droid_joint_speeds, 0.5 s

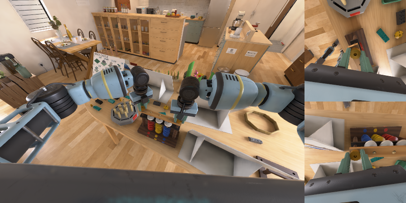R joints 99 32 -97 106 86 -83 83, 425 -122 223, 0 0 -100, 16 99 0, 28. L joints 90 20 -83 84 79 -92 -82, 502 80 223, 0 0 -100, 57 -82 0, 27. Torso joints 503. Base. Head 3 45. Camera 113 4 670, 70 4 -71, 5 -100 0

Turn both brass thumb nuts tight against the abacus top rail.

[-0.02, 0.02, 0.03, 0.02, -0.02, -0.01, 2.22, 1.00, 0.08, 0.02, -0.11, 0.02, 0.07, 0.08, -2.19, 1.00, -0.002, 0.000, 0.000, 0.000, 0.00, 0.00]
